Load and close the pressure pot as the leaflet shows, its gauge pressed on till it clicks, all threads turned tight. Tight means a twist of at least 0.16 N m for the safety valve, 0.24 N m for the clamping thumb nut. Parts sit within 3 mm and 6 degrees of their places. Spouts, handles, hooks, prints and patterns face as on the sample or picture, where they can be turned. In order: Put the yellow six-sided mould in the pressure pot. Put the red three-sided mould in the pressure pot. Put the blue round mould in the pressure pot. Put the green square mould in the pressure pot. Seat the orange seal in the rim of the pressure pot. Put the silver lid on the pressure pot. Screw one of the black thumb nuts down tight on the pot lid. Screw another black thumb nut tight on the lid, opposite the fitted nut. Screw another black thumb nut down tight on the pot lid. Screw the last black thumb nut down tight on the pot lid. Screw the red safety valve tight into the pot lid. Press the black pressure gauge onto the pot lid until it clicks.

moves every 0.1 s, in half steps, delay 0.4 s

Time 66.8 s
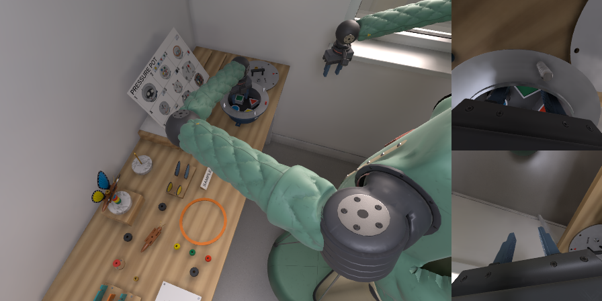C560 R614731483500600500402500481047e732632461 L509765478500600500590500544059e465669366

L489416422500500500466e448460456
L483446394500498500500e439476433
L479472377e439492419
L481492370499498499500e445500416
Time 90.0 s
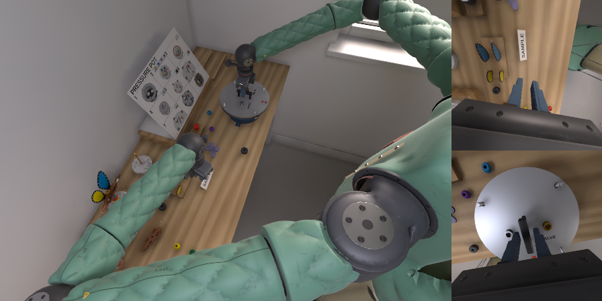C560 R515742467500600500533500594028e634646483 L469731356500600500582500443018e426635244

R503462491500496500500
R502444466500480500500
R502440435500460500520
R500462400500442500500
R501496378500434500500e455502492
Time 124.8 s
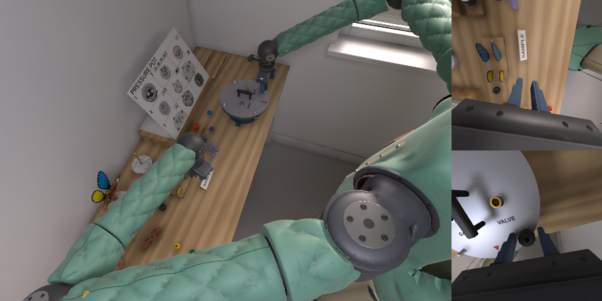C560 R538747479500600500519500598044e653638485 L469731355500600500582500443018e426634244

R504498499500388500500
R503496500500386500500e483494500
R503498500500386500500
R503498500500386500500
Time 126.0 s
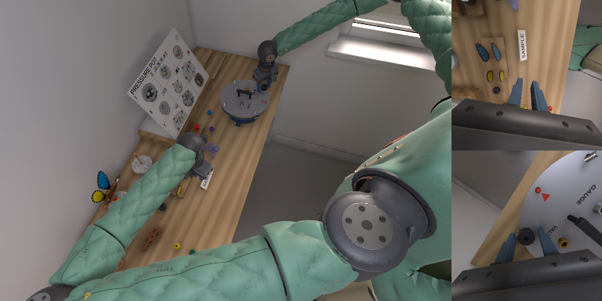C560 R538747479500600500424500435044e651632486 L469731356500600500582500443018e426635243

R501496499500500500460e482500499
R501496499500500500490
R501496499500502500490
R501496499500532500490
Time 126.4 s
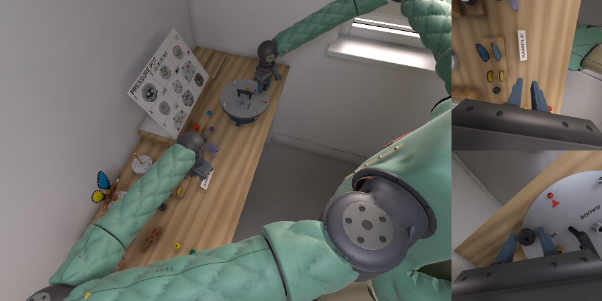C560 R538747479500600500430500429036e651632486 L469731356500600500582500443018e426635243

R501498499500576500500
R501498499500604500500
R501498499500612500500e490516499
R501498499500612500500
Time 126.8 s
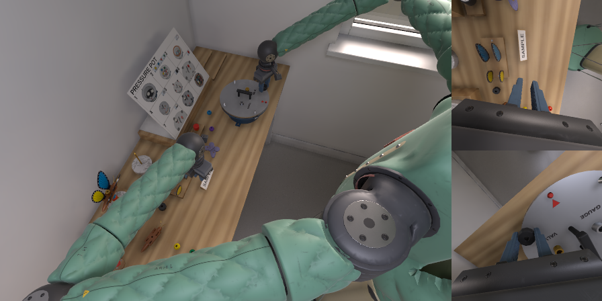C560 R538747479500600500428500430030e650632486 L469731355500600500582500443018e426634244

R500498497500614500500e494512500
R500498497500612500500
R499498499500612500500
R499498499500612500500e490512499
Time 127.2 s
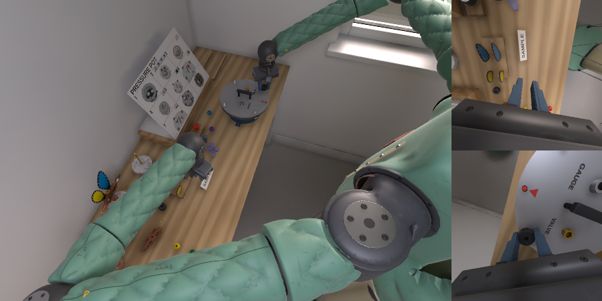C560 R539747479500600500400500496030e651634485 L469731356500600500582500443018e426634244

R499498499500612500500
R499498499500614500500
R497498500500612500500
R497498500500612500500e490514499
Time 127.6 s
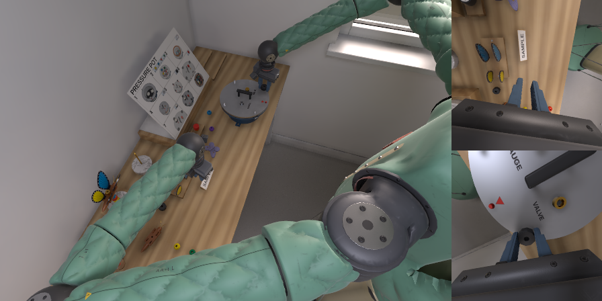C560 R539747479500600500428500570030e652636485 L469731356500600500582500443018e426635243

R497498500501612501500
R497498500501614501500
R497498500500614500500e493516499
R499498501500612500500
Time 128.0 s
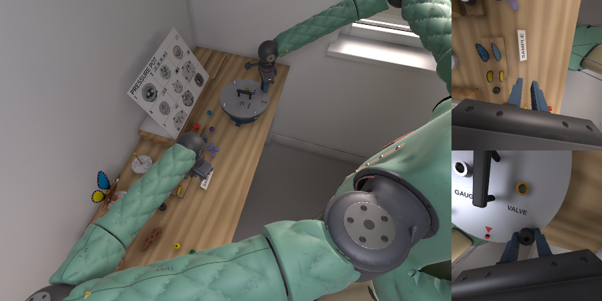C560 R539747479500600500501500600030e653638485 L469731356500600500582500443018e426635244

R497498503500612500500
R497498503500612500500
R497498503500610500500e489518497
R499498501500594500500
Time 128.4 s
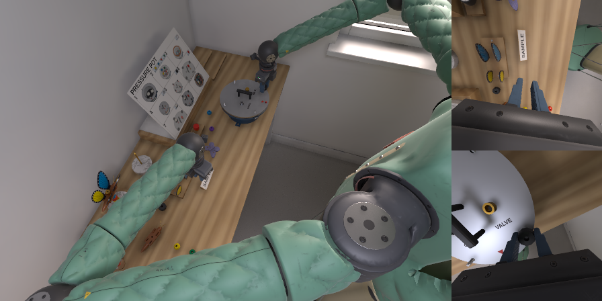C560 R539747478500600500574500568030e654640485 L469731356500600500582500443018e426635244

R500498503500566500500
R500498503500550500500
R500498503500544500500e489504500
R500498503500544500500
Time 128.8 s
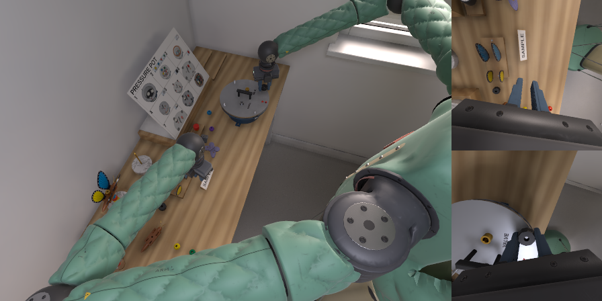C560 R539747478500600500600500495030e656643485 L469731355500600500582500443018e426634244

R500498503500544500500
R500498503500534500500
hold
hold
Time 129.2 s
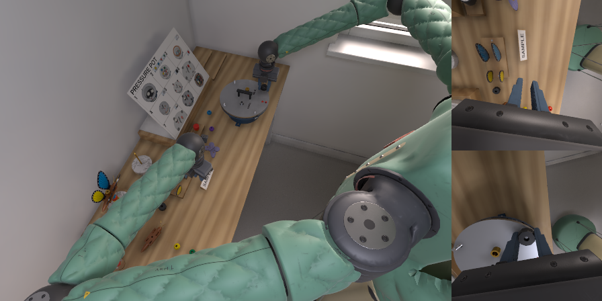C560 R539747478500600500593500462030e656644485 L469731355500600500582500443018e426635244

R503498500500500500500
hold
hold
hold
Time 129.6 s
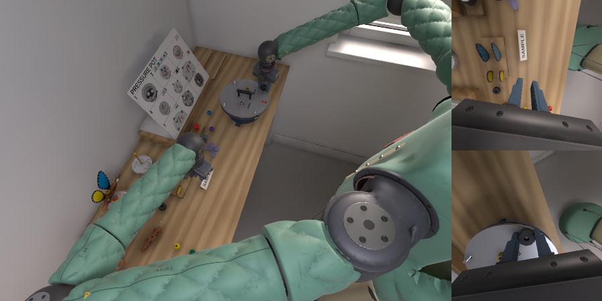C560 R538748478500600500585500447030e656644485 L469731356500600500582500443018e426635244

hold
hold
hold
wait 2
R503496500500500500515
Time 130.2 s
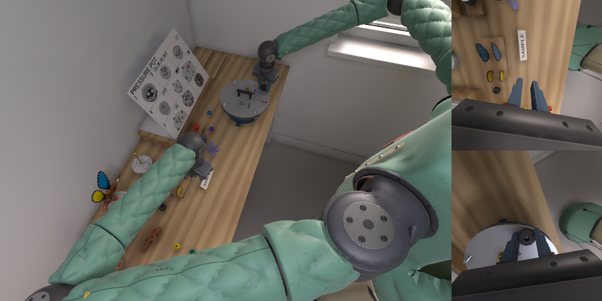C560 R538748478500600500585500447030e656644485 L469731356500600500582500443018e426635244

hold
hold
hold
R504498499
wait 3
R501478501500502500500 L501500482500496500530
R503456503500498500500 L499502460500490500500
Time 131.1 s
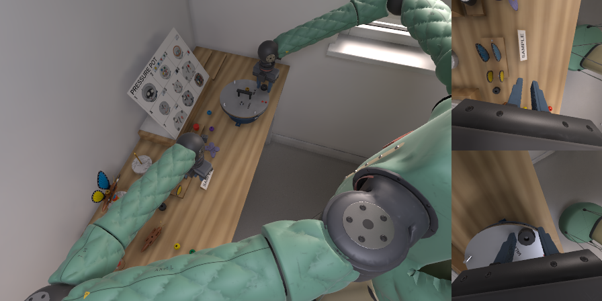C560 R539747478500600500585500447045e656644485 L469731356500600500582500443018e426635244

R524428501501480501500 L499504429500482500500
R555420500501460501500 L498506407500474500500
R592430505500442500500e579462496 L498510387500466500500
R617458505500432500500e596468490 L496510383499462501500
R630482509500428500500 L495512378499456501500
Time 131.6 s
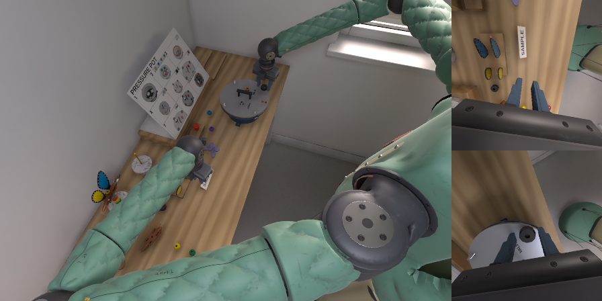C560 R539742479500600500586500449045e660640485 L468731350500600500585500448041e428635235

R635496510499426499500 L493514377500452500500
R632498510499428499500 L493512380500450500500
R635502510500430500500e615490461 L492518376499448499500
R630500509500436500500e608488457 L494522380500448500500e582476407
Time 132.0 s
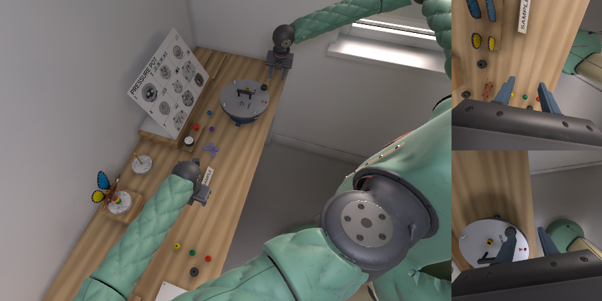C560 R559730480499600501600501490045e683633482 L467734326500600500596500471048e440634208

R630500509501440499500e607488453 L494532383499446501500e580480416
R617502505501450499500 L494556397499448501500e554494444
R595500505500464500500 L496572421500456500500e521496478
R569504506499476499500 L495582448499466499500e490504507
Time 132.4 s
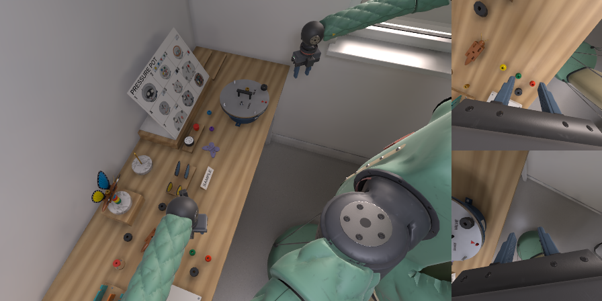C560 R586729482499600500592501540045e709630474 L465737301500600500600500507048e458628184

R545506505499486499500 L497572475500478500500
R526506502 L497556492500488500500
R516502501 L501540496e464502532
L504522499
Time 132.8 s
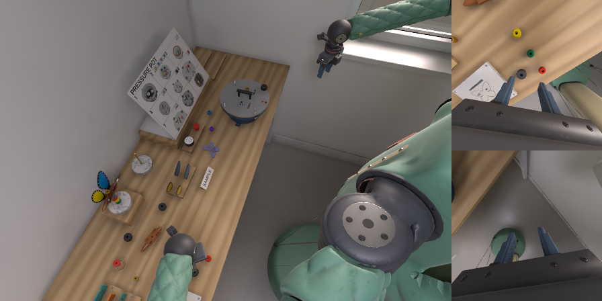C560 R610730483499600500574500568045e727630464 L464751281500600500591500542048e466627176

L504510499
R503498497
hold
L501498499
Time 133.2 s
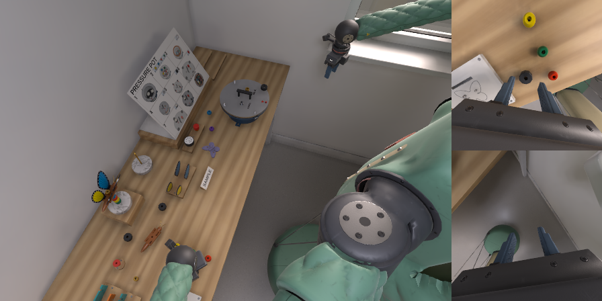C560 R614731484500600500571500571045e730630462 L464762279500600500587500549048e460627181

hold
hold
hold
hold
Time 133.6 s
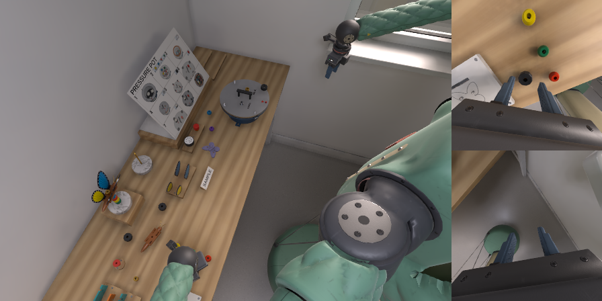C560 R615731483500600500571500571045e730630461 L464763279500600500587500549048e460627182

R500498497 L501498499
hold
hold
hold
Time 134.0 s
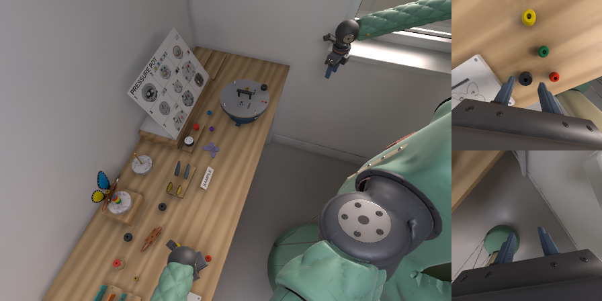C560 R614731484500600500571500571045e730630462 L464763279500600500587500549048e460627182

L500508497500498500500
L499516496
L499522496500498500500
L500524497
L500522497500498500500
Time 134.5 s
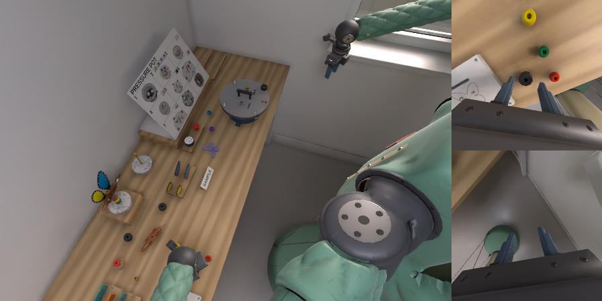C560 R614731483500600500571500571045e730630462 L464763279500600500587500549048e459628182

L500518500
hold
L503502500
L503498497
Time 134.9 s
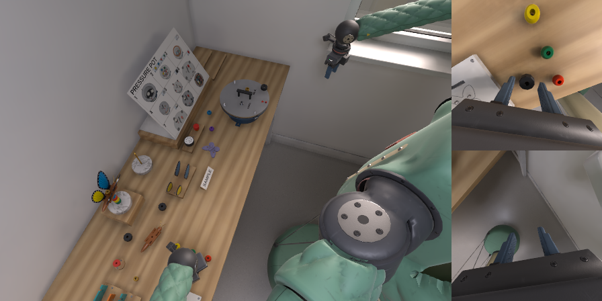C560 R614731483500600500571500571045e730630462 L463769278500600500587500550048e457629185

L503498497500500500460
L501498499500500500460
L500498500501500501460
L500498500501500501469
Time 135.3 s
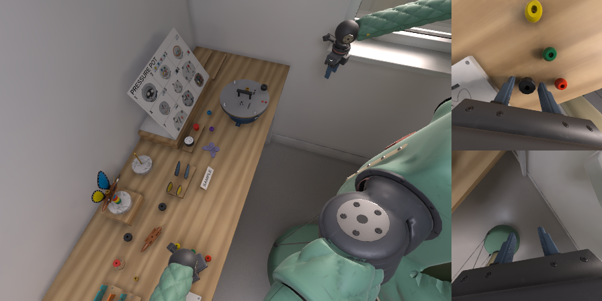C560 R614731483500600500571500571045e730630462 L463771278500600500586500551048e456629186

L501498499
hold
hold
hold
